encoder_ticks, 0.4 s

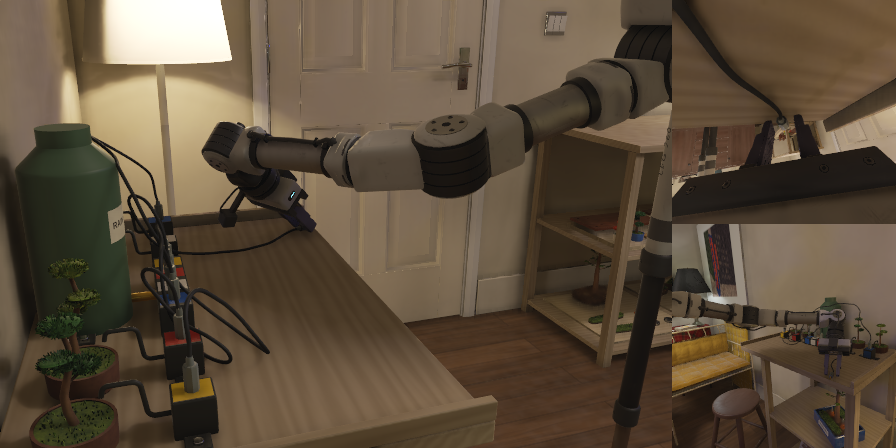R joints -30 72 83 63 -114 -95 -82, 773 -137 16, -46 -53 -71, 75 -66 1, 28. Torso joints 630. Base. Camera 669 924 361, 4 -95 -31, -100 -4 0
1703,2862,2988,2766,747,967,1121,28,630,0,0,2048

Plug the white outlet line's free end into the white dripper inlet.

1703,2859,2988,2766,749,968,1122,0,630,0,0,2048
